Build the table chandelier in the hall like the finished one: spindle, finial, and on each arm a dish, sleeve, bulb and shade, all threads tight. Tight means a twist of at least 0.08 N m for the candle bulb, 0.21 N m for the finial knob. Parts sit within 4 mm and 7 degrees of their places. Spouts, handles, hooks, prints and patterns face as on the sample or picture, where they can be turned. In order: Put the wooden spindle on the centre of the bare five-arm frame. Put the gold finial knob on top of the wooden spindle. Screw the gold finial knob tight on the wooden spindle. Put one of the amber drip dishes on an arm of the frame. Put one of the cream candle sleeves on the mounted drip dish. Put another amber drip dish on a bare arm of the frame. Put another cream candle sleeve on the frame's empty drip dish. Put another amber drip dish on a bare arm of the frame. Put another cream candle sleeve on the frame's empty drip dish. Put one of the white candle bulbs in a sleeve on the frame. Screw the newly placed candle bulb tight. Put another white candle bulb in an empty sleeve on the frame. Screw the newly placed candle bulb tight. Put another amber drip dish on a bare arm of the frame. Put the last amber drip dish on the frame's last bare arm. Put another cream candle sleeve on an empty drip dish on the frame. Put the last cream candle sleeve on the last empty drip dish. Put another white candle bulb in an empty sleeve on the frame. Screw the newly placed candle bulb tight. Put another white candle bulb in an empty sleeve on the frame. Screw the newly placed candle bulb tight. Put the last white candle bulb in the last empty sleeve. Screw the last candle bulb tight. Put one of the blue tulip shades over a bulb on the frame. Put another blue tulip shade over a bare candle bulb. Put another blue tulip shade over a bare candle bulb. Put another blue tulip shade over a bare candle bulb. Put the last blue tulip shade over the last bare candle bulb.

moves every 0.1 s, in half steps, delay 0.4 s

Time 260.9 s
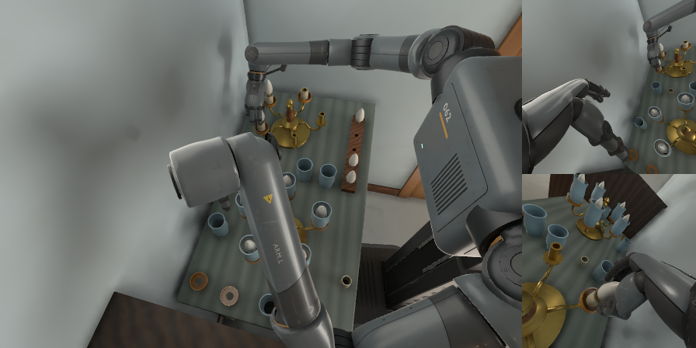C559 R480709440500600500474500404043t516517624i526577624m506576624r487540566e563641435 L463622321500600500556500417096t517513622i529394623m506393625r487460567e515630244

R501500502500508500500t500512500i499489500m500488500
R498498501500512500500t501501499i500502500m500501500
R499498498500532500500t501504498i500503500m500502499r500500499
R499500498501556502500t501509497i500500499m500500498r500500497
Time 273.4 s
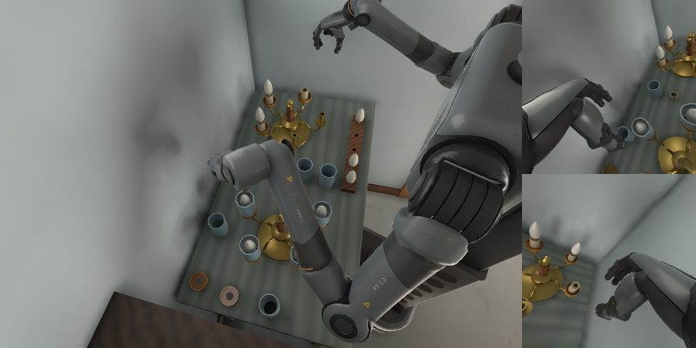C559 R543669481500600500416500555051t517513623i527580624m506580625r487541567e635663433 L466667341501600501570500429075t517499623i528408625m506407625r487460567e536662264

L475580407500468500500
L475588416500472500500
L478598423499476502500
L481604435499478502500
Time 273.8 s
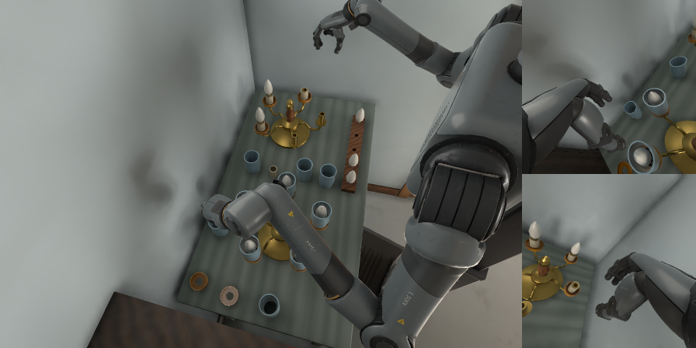C559 R543669481500600500416500555051t517513623i527580624m506580625r487541567e635663433 L460684320501600500585499448076t517500623i528408625m506407625r487460567e552664258

L483608440500480500500
L482610445500480500500
L483608449498482501500
L489592464498488501500
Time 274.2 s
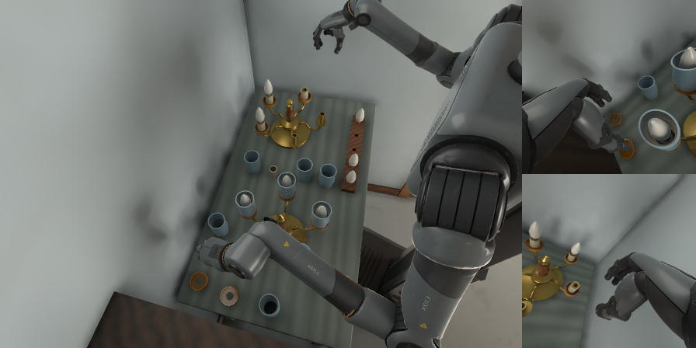C559 R543669481500600500416500555051t517513623i527580624m506580625r487541567e635663433 L456704302500600500594500466076t517500623i528408625m506407625r487460567e561665259

L492572481501492502500
L496548493
L498528499
L501514502
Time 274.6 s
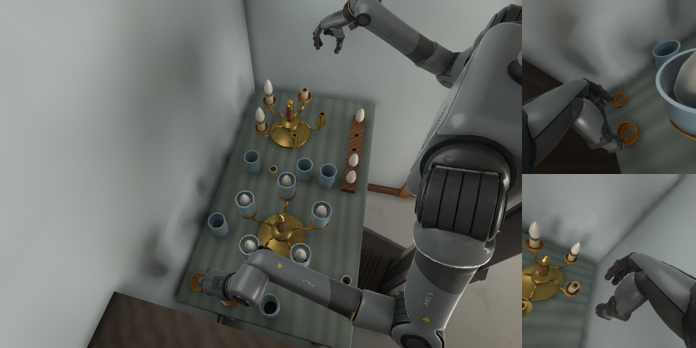C559 R543669481500600500416500555051t517513623i527580624m506580625r487541567e635663433 L452727289501600500598499480076t517500623i528408625m506407625r487460567e561668264

L501508502
hold
hold
hold
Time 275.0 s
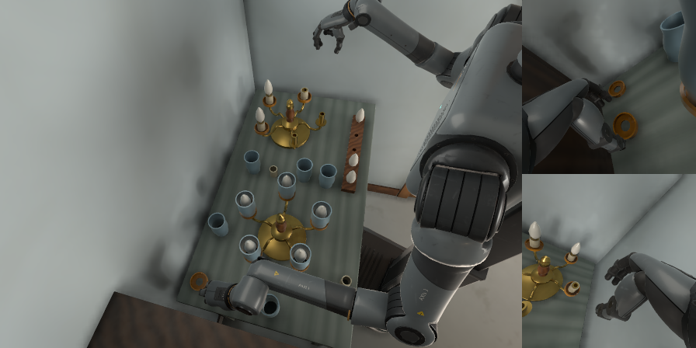C559 R543669481500600500416500555051t517513623i527580624m506580625r487541567e635663433 L451737287500600500598500482076t517500623i528408625m506407625r487460567e561669267

L505518503
L509538504
L507544502
L501538502
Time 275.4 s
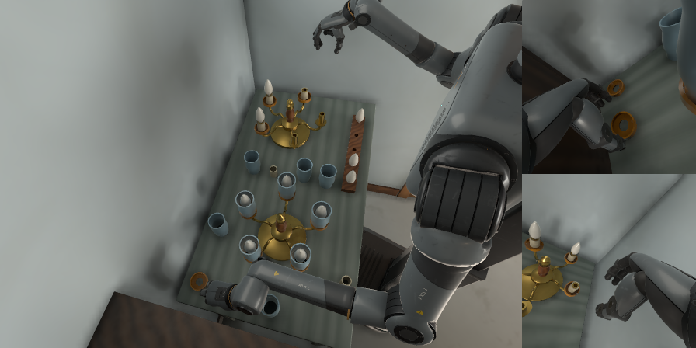C559 R543669481500600500416500555051t517513623i527580624m506580625r487541567e635663433 L451738287500600500598500482076t517500623i528408625m506407625r487460567e560669267

L498526501500498500500
L500516500
hold
hold
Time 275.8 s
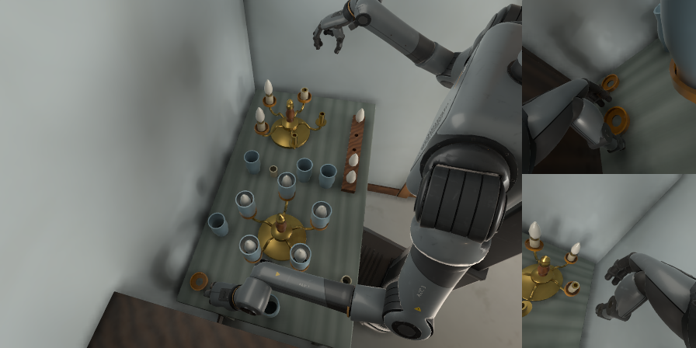C559 R543669481500600500416500555051t517513623i527580624m506580625r487541567e635663433 L453746288500600500598500482076t517500623i528408625m506407625r487460567e560671270

hold
hold
Lt500493500i500505500m500506500
Lt500488500i499510500m500511500
Lt500487500i499511500m500512500
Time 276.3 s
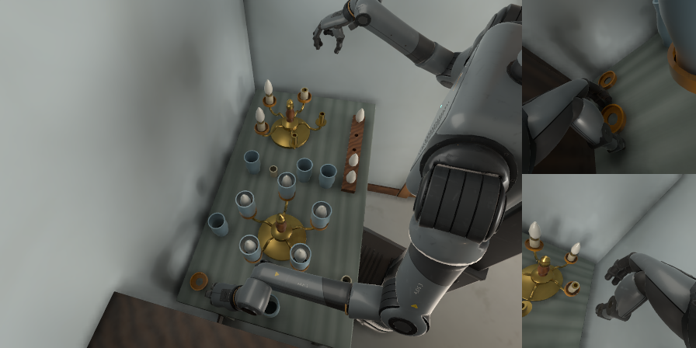C559 R543669481500600500416500555051t517513623i527580624m506580625r487541567e635663433 L453748288500600500599500483076t517500623i528408625m506407625r487460567e559671271

Lt500488500i499511500m500512500
Lt500498500i500500499m500501500
Lt500492500i500501500m500502499r500500498
Lt501484498i500504499m500505498r500500497
Lt501482498i499507500m500508498r500500497
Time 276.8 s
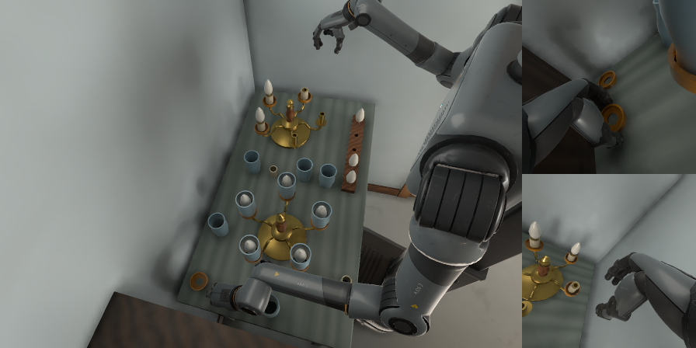C559 R543669481500600500416500555051t517513623i527580624m506580625r487541567e635663433 L453748288500600500599500483053t517489624i527419625m506419625r487460567e559671271

L500486500t501482497i499510499m500511498r500500497
L500460500i499511499m500512498r500500497
L502428501t501482497r500500497
L506398505500502500500r500500497
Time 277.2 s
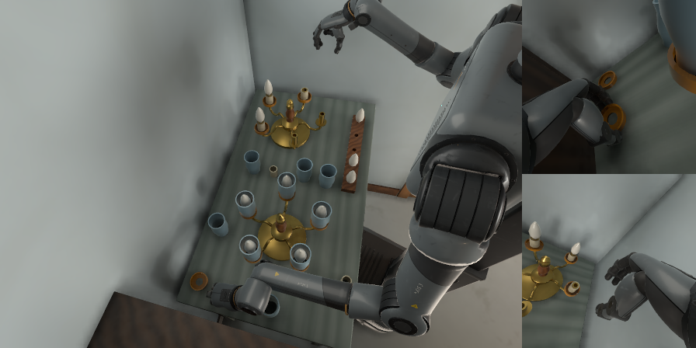C559 R543669481500600500416500555051t517513623i527580624m506580625r487541567e635663433 L453748288500600500599500483052t517486624i527418624m506417624r487460564e559671271

L509380516
L517376528499504498500i499509499m500510498r500499497
L521378538499504498500
R500500500 L522378541500504500500
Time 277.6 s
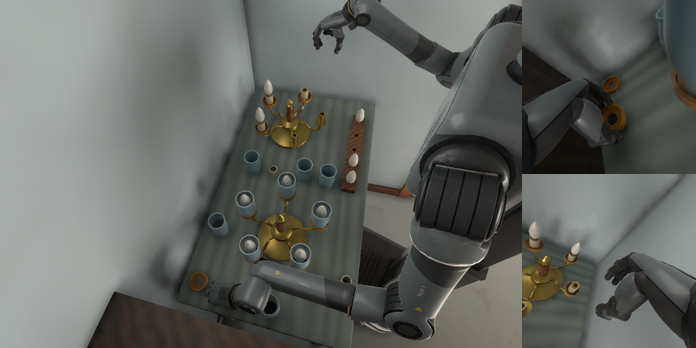C559 R543669481500600500416500555051t517513623i527580624m506580625r487541567e635663433 L453737288500600500599500483051t517487623i527419624m506419624r487460561e563669266

L526382547500506500500r500499499
L531390558501508498500
L540416572501508498500
L548448588500510500500
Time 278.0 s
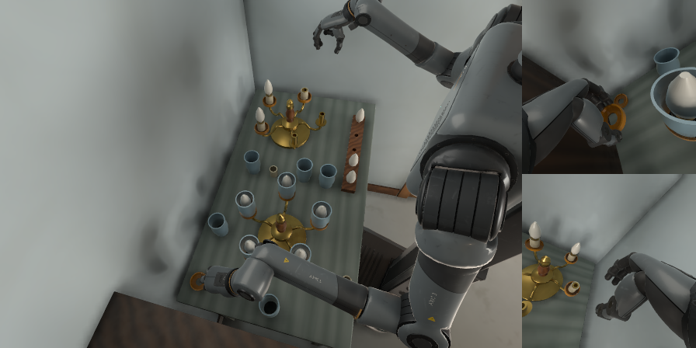C559 R543669481500600500416500555051t517513623i527580624m506580625r487541567e635663433 L456710295500600500598500480051t516487623i527419624m506419624r487459558e565667262

L557474602500512500500
L562490611499512498500
L562498613501512498500
L563500615502512499500
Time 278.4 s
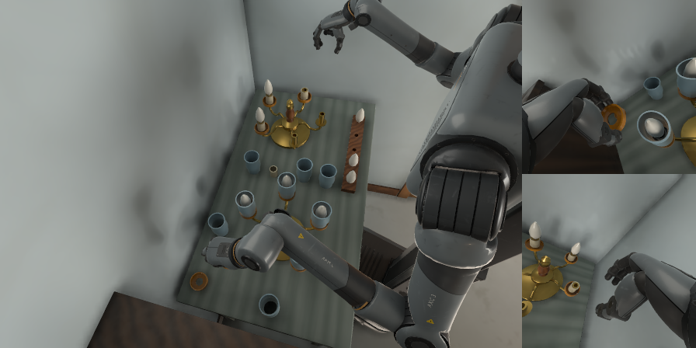C559 R543669481500600500416500555051t517513623i527580624m506580625r487541567e635663433 L466688311499600500597500474051t516487623i527419624m506419624r487458557e563667263

L562500613502514499500
L564502613499514498500
L564502613499512498500
L562500613502512499500
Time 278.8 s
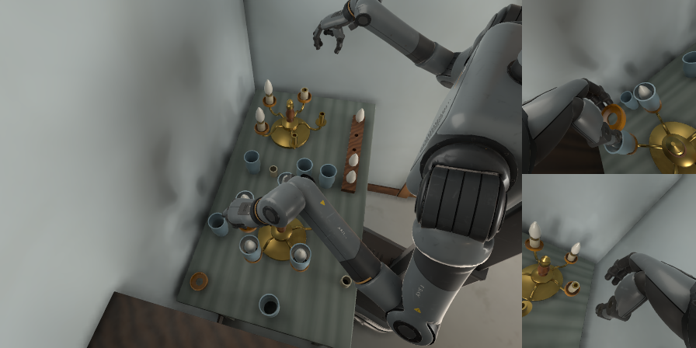C559 R543669481500600500416500555051t517513623i527580624m506580625r487541567e635663433 L479687336500600500594500465051t516487623i527419624m506419624r487458557e562671270

L562500613502514499500
L565502615502514499500e469508559
L564508613502512499500e455502553
L562516611502512499500e444496550
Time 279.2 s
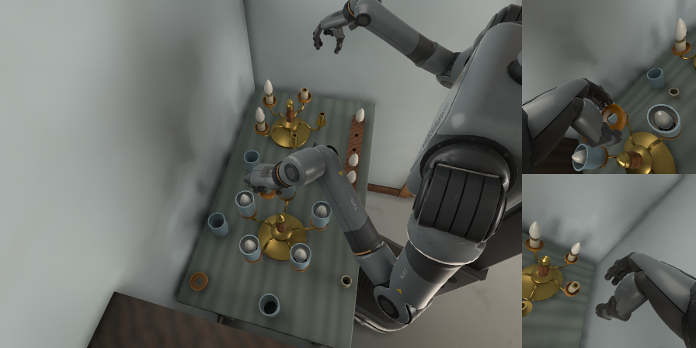C559 R543669481500600500416500555051t517513623i527580624m506580625r487541567e635663433 L493687361500600499590500457051t516487623i527419624m506419624r487458557e559674281

L563522611501514498500t503481497r500499499e435492554
L563526611501514498500e432486561
L562528611501512498500e426476569
L563528611501512498500e421464579
